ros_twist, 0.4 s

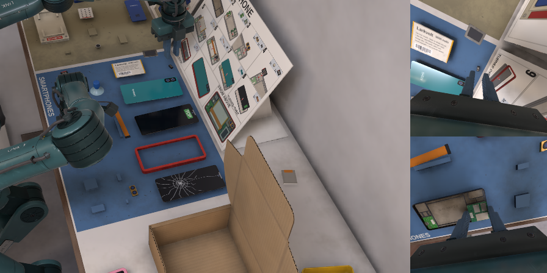R 325 -55 27, 1 -1 -100, 0 -100 1, 41. L 645 200 55, 0 0 -100, 98 19 0, 18. Base. Camera 210 -1015 1151, 28 60 -75, 94 -35 8

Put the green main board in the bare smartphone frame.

right_twist: {linear: {x: -0.001, y: 0.004, z: -0.013}, angular: {x: 0.00, y: 0.00, z: 0.00}}
right_gripper: {position: 0.036}
left_twist: {linear: {x: 0.000, y: 0.000, z: 0.000}, angular: {x: 0.00, y: 0.00, z: 0.00}}
left_gripper: {position: 0.018}
cmd_vel: {linear: {x: 0.000, y: 0.000}, angular: {z: 0.000}}
